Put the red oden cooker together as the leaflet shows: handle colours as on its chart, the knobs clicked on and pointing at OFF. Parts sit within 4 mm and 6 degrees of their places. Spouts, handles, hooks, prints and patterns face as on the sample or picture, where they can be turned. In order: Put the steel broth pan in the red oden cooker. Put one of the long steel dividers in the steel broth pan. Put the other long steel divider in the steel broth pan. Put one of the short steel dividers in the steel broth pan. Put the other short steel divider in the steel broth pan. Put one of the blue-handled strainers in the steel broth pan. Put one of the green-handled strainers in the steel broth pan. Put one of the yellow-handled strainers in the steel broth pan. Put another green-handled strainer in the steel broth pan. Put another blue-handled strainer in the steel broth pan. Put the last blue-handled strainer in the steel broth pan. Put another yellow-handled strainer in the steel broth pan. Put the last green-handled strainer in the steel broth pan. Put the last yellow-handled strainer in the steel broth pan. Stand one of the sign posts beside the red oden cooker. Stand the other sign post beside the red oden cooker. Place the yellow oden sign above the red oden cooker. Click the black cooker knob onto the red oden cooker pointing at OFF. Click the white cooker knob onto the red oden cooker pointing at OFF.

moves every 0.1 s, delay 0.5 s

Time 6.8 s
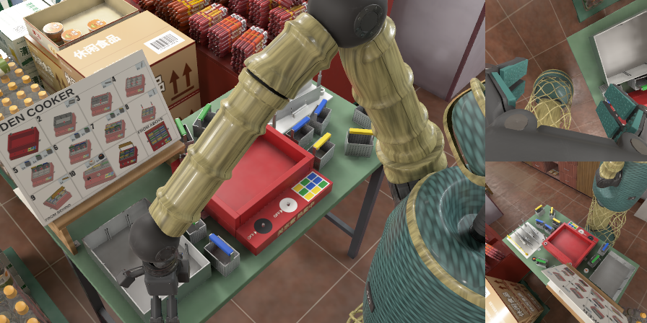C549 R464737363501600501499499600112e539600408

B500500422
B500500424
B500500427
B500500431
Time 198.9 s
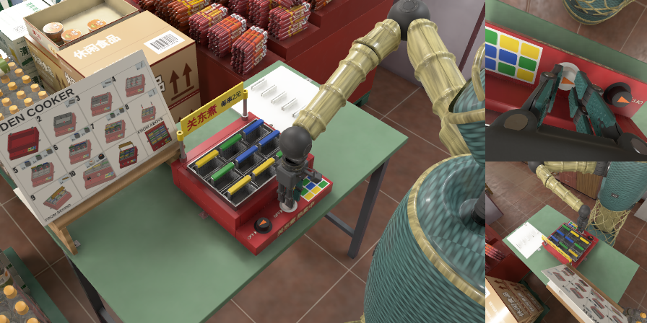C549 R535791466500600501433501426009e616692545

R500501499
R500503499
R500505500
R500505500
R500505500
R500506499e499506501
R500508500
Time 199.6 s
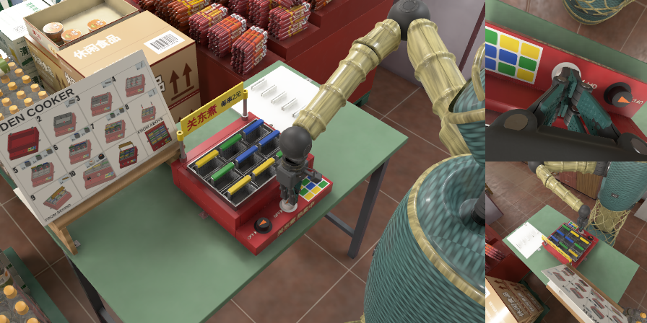C549 R535791466500600501433501426000e616692545

R500510500
R500512500
R500514500
R500516500
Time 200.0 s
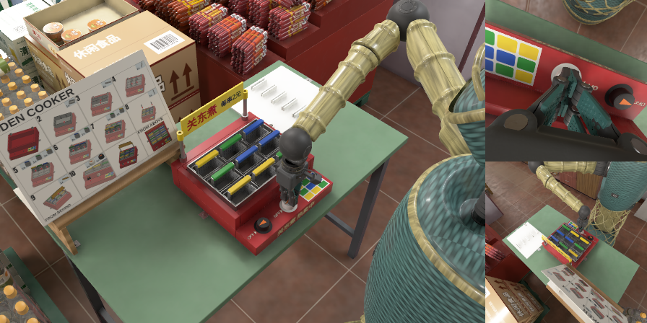C549 R535792466500600501433501426000e615692545

R500518500
R500521500
R500523500
R498501501500500500500
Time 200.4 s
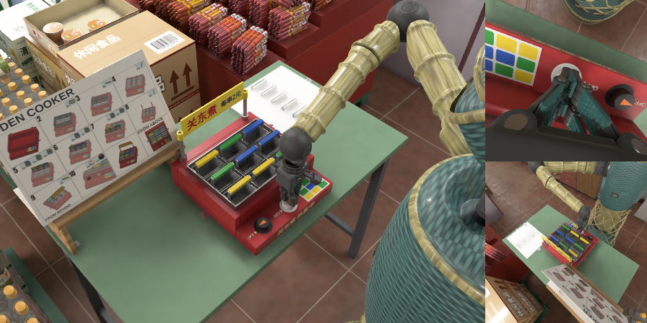C549 R535793466500600501433501426000e615693545

R499501500499500500500
hold
hold
hold
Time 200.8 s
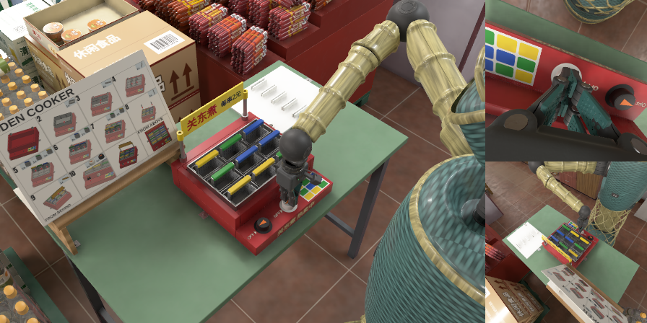C549 R535793466500600502433501426000e615693545

hold
R501500499499500500500
R501498499
hold
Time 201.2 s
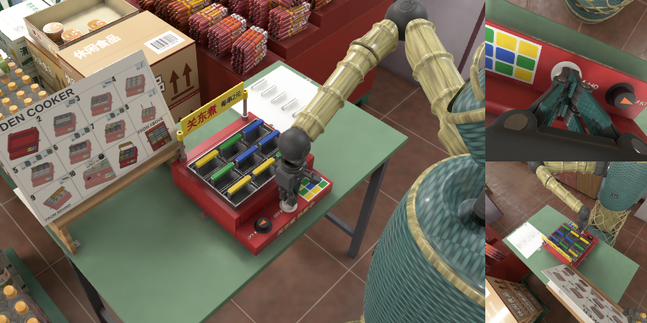C549 R535792467500600501433501426000e615692545

R500498500500500500540
R500499500500500500540
R500500500500500500540
R500500499500500500525
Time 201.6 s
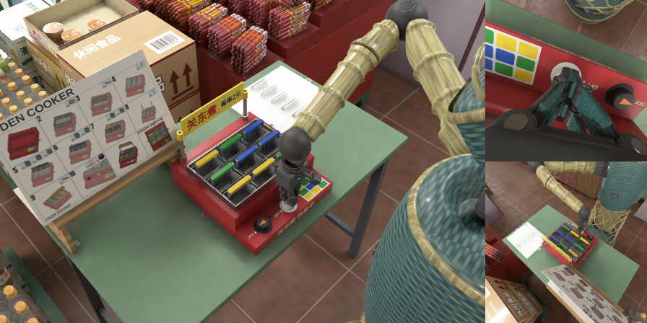C549 R535792466500600501433501425000e615692545

hold
hold
R500501500
R500508500e497507500
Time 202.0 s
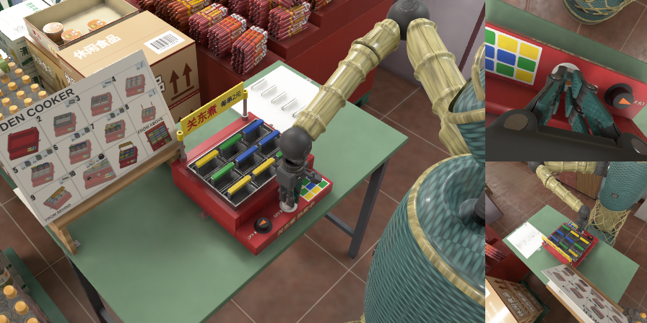C549 R535792466500600501433500425021e616692545

R500513500e497511501
R500510500
R500504500500500500460
R500500499500500500460
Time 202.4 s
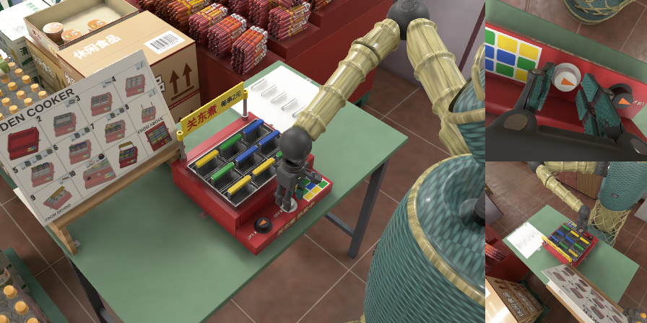C549 R535792466500600500433500425046e615691545

R500499499500500500460
R500499500500500500490
R500499500500500500490
R500498500500500500490
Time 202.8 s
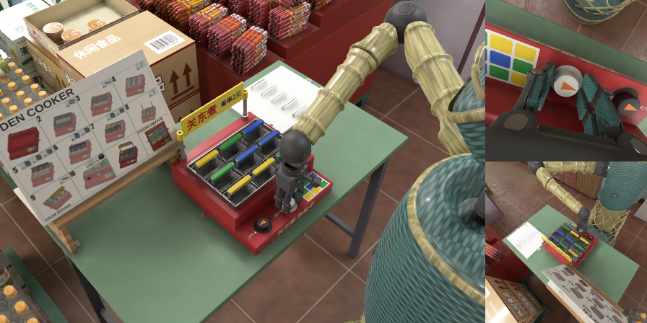C549 R535796467500600500433500425046e615694545

R500497500
hold
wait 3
R500500500
hold
